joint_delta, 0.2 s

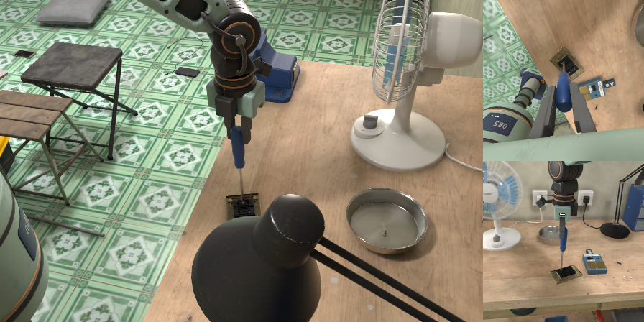R joints 26 36 10 98 -8 47 134, 569 -180 181, 0 0 -100, 56 -83 0, 19. Torso joints 248. Camera 269 -782 775, 32 65 -69, 87 -49 -5

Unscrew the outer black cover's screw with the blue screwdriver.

R502499500501501500498481
